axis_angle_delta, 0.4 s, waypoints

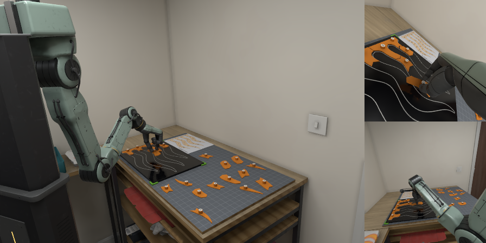R 604 -12 83, 2 -2 -100, 85 -52 3, 2, tips 19 41 149, 21 71 150, 8 53 81, -13 50 72. Base. Camera -531 -688 628, 88 38 -29, 38 -92 -7

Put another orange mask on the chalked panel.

position: 5.3 7.8 -1.4; rotation: 0.44 0.07 0.89 1.1; gripper: 0.0; thumb: 0.0 0.4 -0.1; index: 0.0 -0.4 -0.1; middle: 0.0 0.0 0.0; ring: 0.0 0.0 0.1
base: 0.0 0.0 0.0
